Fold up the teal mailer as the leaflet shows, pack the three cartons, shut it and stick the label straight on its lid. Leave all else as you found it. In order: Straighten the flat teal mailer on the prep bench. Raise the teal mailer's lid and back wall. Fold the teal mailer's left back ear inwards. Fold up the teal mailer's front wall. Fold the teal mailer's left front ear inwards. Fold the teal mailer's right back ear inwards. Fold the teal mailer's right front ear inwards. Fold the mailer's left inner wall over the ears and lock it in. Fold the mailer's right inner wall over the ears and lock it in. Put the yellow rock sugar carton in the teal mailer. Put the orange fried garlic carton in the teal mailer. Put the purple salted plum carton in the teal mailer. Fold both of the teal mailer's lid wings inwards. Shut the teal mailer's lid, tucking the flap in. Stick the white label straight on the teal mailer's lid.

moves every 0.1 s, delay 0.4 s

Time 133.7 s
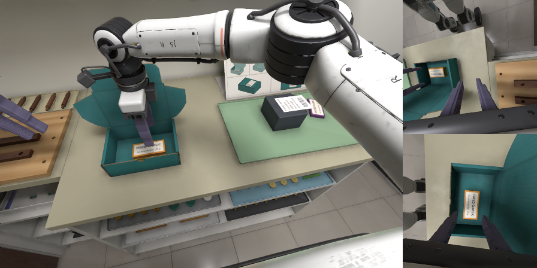C550 R468599335498600501492499600074e540523313 L397585322533594508409534478034e375549247 E488550

R566501516500523502500e560498491
R564501519500522502500e555500487
R563500522501522502500
R563500525501522502500
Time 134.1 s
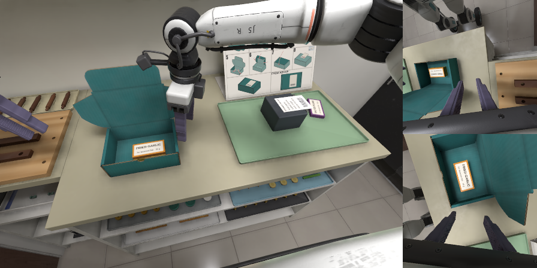C550 R496598340493600503527499596074e571518315 L397585322533594508409534478034e375549247 E488550

R562500527501522501500
R562500528502522501500
R562500528502522501500e530503481
R562500527502521501500e525502482
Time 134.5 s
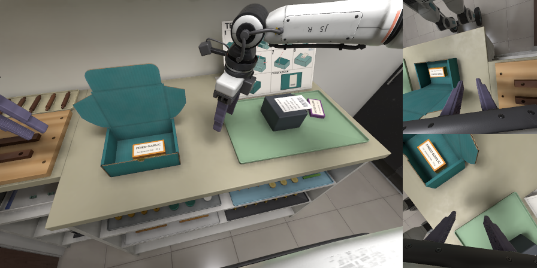C550 R524598350491599507558500582074e595519308 L397585322533594508409534478034e375549247 E488550

R561500528503521501500
R560500527503522501500
R560500527503522500500
R559501527503521500500
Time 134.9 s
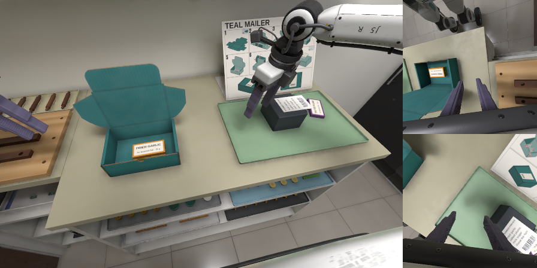C550 R551598362491599512581500558074e609521300 L397585322533594508409534478034e375549247 E488550

R558501526503521500500
R559501526503521500500e501501499
R559501526503521500500
R557500526503520499500
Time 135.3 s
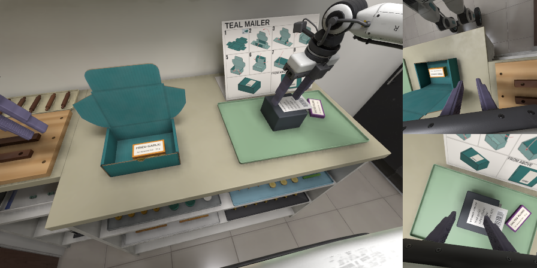C550 R578598375495598519596500528074e615524295 L397585322533594508409534478034e375549247 E488550

R555501525503519499500
R546501520503516499500
R531500514502512499500
R516500509502506500500
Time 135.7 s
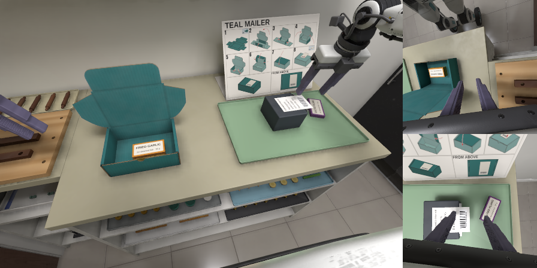C550 R604598386501597523600500497074e613525297 L397585322533594508409534478034e375549247 E488550

R505500504501502500500
R501500501
R500500500500500499500
R500500500
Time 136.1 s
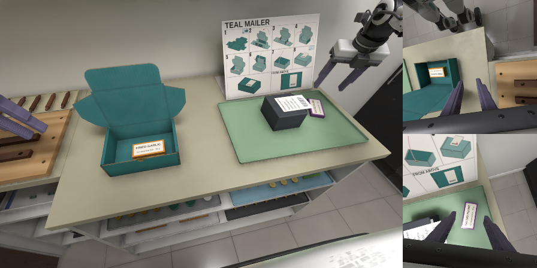C550 R619598393505597525598501478074e608528301 L397585322533594508409534478034e375549247 E488550

hold
R500503500
R499508500
R499517499
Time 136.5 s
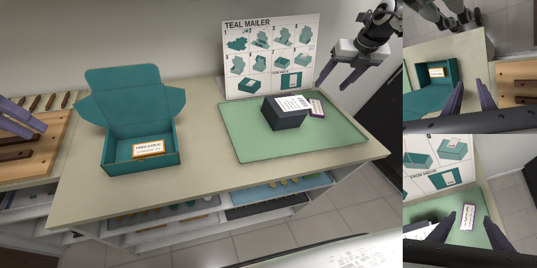C550 R619598393506597525598500478074e608528301 L397585322533594508409534478034e375549247 E488550

R498527499
R498535499
R498539499
R498536499
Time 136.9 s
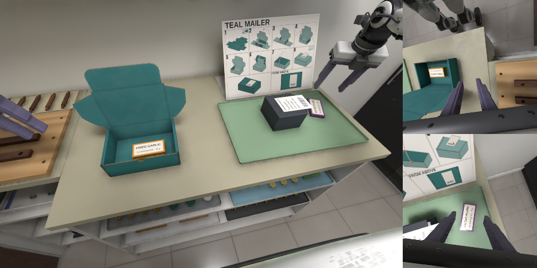C550 R619602393506597525598500478074e608529301 L397585322533594508409534478034e375549247 E488550

R499528500
R499517500
R500507500
hold
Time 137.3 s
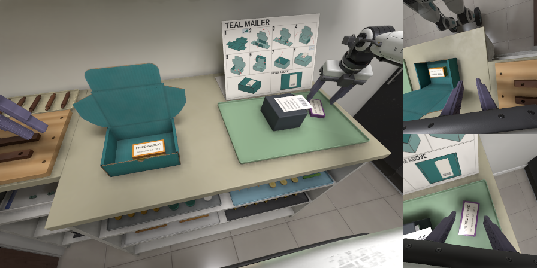C550 R618618392506597525597500478074e607536302 L397585322533594508409534478034e375549247 E488550

hold
R500500499500500500475
hold
hold
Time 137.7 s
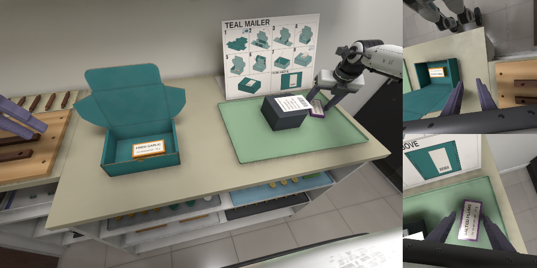C550 R618623392506597525598500478074e606539303 L397585322533594508409534478034e375549247 E488550

hold
hold
hold
hold
hold
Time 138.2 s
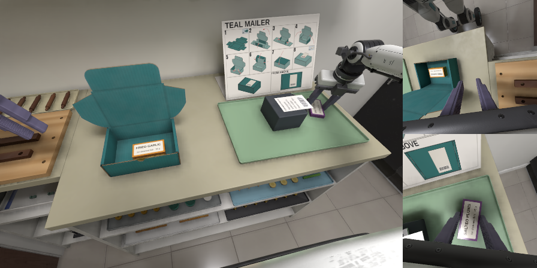C550 R618623392506597525598500478050e607539303 L397585322533594508409534478034e375549247 E488550

R500492501
R500481501
R500466500
R499455499
R494451497500498500500e508475493
R485456494500495500500e510477490
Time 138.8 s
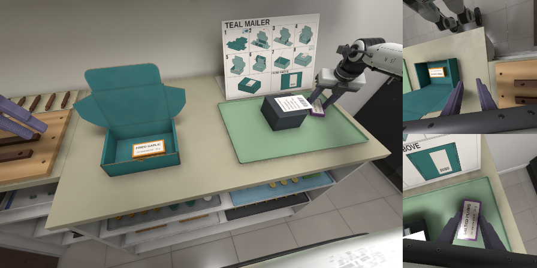C550 R618619392506597525597500478050e607537302 L397585322533594508409534478034e375549247 E488550

R466474486500488500500e515483485
R448491478500481500500
R438499473499478500500
R435501473499477501500
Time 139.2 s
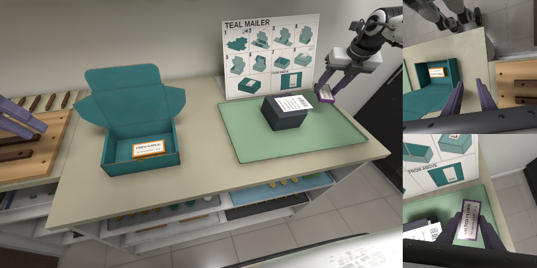C550 R615599391505597526598500481050e611527299 L397585322533594508409534478034e375549247 E488550

R435502473499477501500
R435501472499477501500
R435501472500477501500e496494503
R435501472500477501500
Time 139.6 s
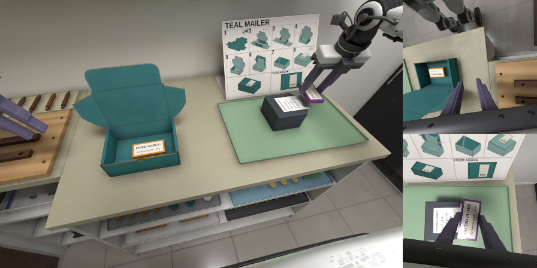C550 R590597380497597526599499512050e618524292 L397585322533594508409534478034e375549247 E488550

R435500472499477501500
R435501472499476500500
R436501472499477500500
R436500472499477501500e476495519
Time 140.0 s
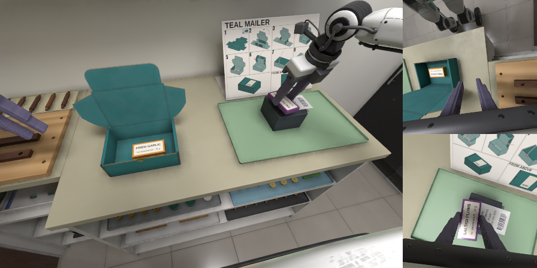C550 R562597367489596524589499545050e616522293 L397585322533594508409534478034e375549247 E488550

R436500472500477501500e473493519
R436500472500478501500e467495521
R436500474500478501500e461498522
R435500477500477500500e457499521
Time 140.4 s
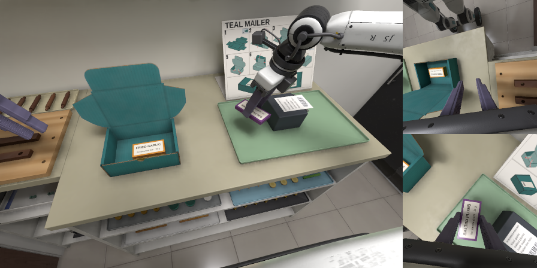C550 R534597355482597517568500574050e607521301 L397585322533594508408534478034e375549247 E488550

R435500480500477500500e451501520
R434500483499478501500e448503517
R434500487499478501500
R435501490500477501500
